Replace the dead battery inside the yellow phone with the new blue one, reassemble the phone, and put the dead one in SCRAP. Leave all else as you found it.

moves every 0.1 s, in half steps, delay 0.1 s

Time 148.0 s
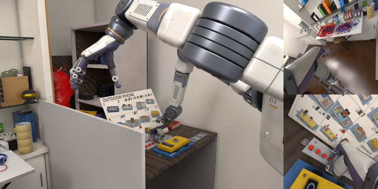C510 R523621536500600500427500569003t518533606i519558608m507544572r490540564l479539557e559497498 L471521405500600500600500501096t515512623i521394624m504394625r487393622l472396602e533496334

R502496499m500500497l500501498
R502488499t500503498r500501498
R508470502
R521452504
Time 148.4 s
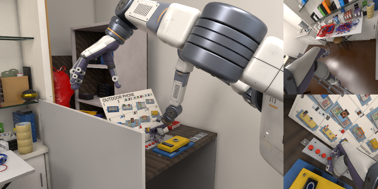C510 R523619536500600499427501569003t518533606i519558608m507544569r490541561l479540555e560495498 L471521405500600500600500501096t515512623i521394624m504394625r487393622l472396602e533496334

R544442509t500504498i501495497m500500498r500501499l500500499
R570444513
R592458519t500505497i501493496m500500497r500501498l500501498
R603474521500500500500
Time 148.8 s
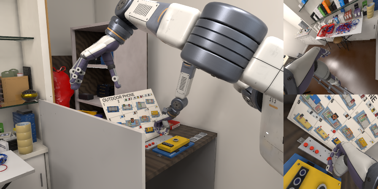C510 R535609539500600500427500569003t518533606i519558608m507544567r490542560l479540554e572485499 L471521405500600500600500501096t515512623i521394624m504394625r487393622l472396602e533496334

R599494519t500507497i501492496m500501498r499501497l500501498
R583510516
R563518512t500507496m500501498r500501498l500500498
R539524507
